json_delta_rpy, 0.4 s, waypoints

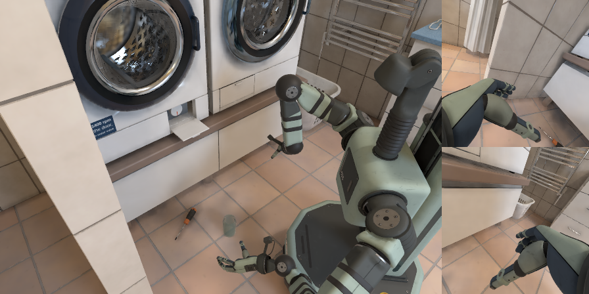R 312 -351 438, 41 -24 -88, -50 -87 0, 69, tips 13 -10 103, 15 89 104, 4 53 95, -9 59 99. L 484 135 374, 60 -72 -34, -74 -67 12, 81, tips 13 10 103, 18 -89 104, 3 -89 105, -11 -90 102. Camera 443 700 1380, 9 -74 -67, -99 -12 -1

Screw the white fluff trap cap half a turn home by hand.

{"right": {"position": {"x": -0.4, "y": -0.1, "z": 0.0}, "rotation": {"roll": 0.0, "pitch": -0.1, "yaw": 0.0}, "grip": 0.75, "thumb": {"thumb_x": -0.1, "thumb_y": 0.0, "thumb_z": 0.0}, "index": {"index_x": -1.6, "index_y": 0.0, "index_z": 0.2}, "middle": {"middle_x": 1.1, "middle_y": -17.0, "middle_z": -31.1}, "ring": {"ring_x": 1.0, "ring_y": -25.0, "ring_z": -42.0}}, "left": {"position": {"x": -0.2, "y": 1.0, "z": -0.4}, "rotation": {"roll": 0.0, "pitch": -0.1, "yaw": 0.0}}}
